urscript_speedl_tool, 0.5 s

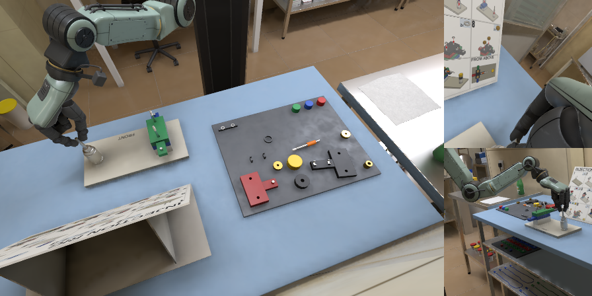R -391 474 334, -2 100 -4, -76 -4 -65, 0, tips 20 45 148, 22 68 150, 8 53 78, -13 51 69. Base. Camera 600, -4 85 53, 100 4 0

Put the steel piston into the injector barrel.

speedl(in_tool([-0.002, -0.003, 0.048, 0.00, 0.00, 0.00]), a=5)
rq_move(255)
set_thumb([0.000, 0.000, 0.000])
set_index([0.000, 0.000, 0.000])
set_middle([0.000, 0.000, 0.000])
set_ring([0.000, 0.000, 0.000])
set_base([0.000, 0.000, 0.000])
